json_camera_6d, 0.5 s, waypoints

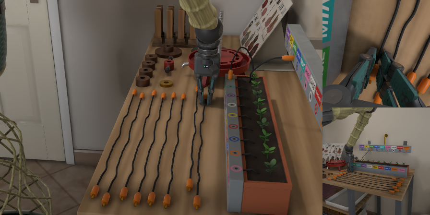R 146 -35 1465, 0 90 44, -99 -5 10, 13. Base. Camera 642, 0 -89 -45
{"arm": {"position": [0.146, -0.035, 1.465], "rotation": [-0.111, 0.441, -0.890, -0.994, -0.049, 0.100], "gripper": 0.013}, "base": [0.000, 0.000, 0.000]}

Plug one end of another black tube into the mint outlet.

{"arm": {"position": [0.160, -0.189, 1.371], "rotation": [-0.235, 0.426, -0.874, -0.972, -0.103, 0.211], "gripper": 0.000}, "base": [0.000, 0.000, 0.000]}
